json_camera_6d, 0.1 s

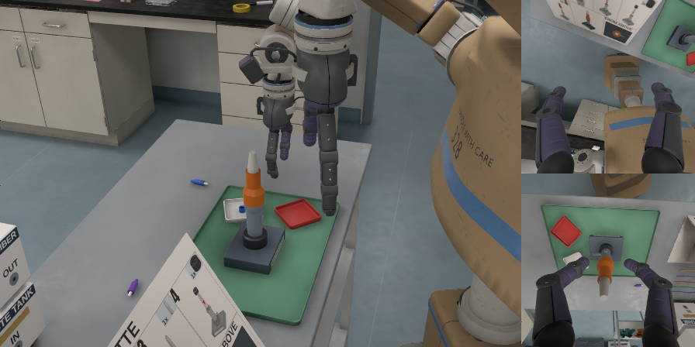R 36 -21 1167, 2 85 53, -29 51 -81, 53, tips 0 -37 146, 0 32 146. L 68 -8 700, 2 85 53, -7 -53 85, 126, tips 0 75 146, 0 -74 147. Base. Camera 848, -2 -85 -53
{"right": {"position": [0.036, -0.021, 1.167], "rotation": [0.956, 0.139, -0.260, -0.294, 0.509, -0.809], "gripper": 0.053, "thumb": [0.000, -0.037, 0.146], "index": [0.000, 0.032, 0.146]}, "left": {"position": [0.068, -0.008, 0.700], "rotation": [-0.997, 0.055, -0.048, -0.070, -0.530, 0.845], "gripper": 0.126, "thumb": [0.000, 0.075, 0.146], "index": [0.000, -0.074, 0.147]}, "base": [0.000, 0.000, 0.000]}

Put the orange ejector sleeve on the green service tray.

{"right": {"position": [0.036, -0.021, 1.166], "rotation": [0.955, 0.137, -0.261, -0.294, 0.509, -0.809], "gripper": 0.060, "thumb": [0.000, -0.038, 0.146], "index": [0.000, 0.038, 0.146]}, "left": {"position": [0.068, -0.008, 0.700], "rotation": [-0.997, 0.055, -0.048, -0.070, -0.530, 0.845], "gripper": 0.126, "thumb": [0.000, 0.075, 0.146], "index": [0.000, -0.074, 0.147]}, "base": [0.000, 0.000, 0.000]}
